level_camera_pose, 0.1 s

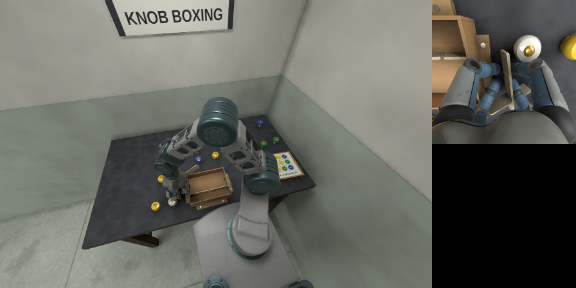R -189 716 292, -1 100 -1, -85 0 52, 26, tips 0 -22 157, 23 0 157, 0 23 157, -22 0 157. Base. Camera 740, 0 77 64, 100 0 0
R453679323499600499415500552026t500500500i500500500m500500500r500500500 B500500500

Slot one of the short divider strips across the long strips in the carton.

R453678323499600499415500552019t500502499i495500498m500496499r503500498
